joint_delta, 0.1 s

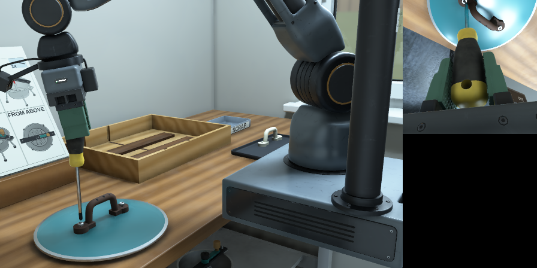R joints -51 29 89 0 70 4, 355 368 207, -9 -12 -99, 73 -68 1, 32. Torso joints 519. Base. Camera -207 797 368, 56 -79 -25, -81 -58 -1

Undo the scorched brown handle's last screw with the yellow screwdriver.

R513493512542485734490 B500500500
